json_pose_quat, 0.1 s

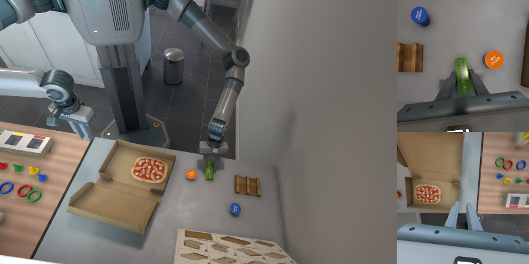R 512 -179 1052, 0 0 -100, -56 -83 0, 22. L 683 313 816, 29 -9 -95, -30 -95 0, 43. Base. Camera 1060 -5 1757, -52 29 -80, 34 93 12
{"right": {"position": [0.512, -0.179, 1.052], "rotation": [0.001, 0.957, -0.291, 0.000], "gripper": 0.022}, "left": {"position": [0.683, 0.313, 0.816], "rotation": [0.025, 0.977, -0.148, 0.152], "gripper": 0.043}, "base": [0.000, 0.000, 0.000]}

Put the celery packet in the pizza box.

{"left": {"rotation": [0.024, 0.976, -0.148, 0.155], "gripper": 0.040}}
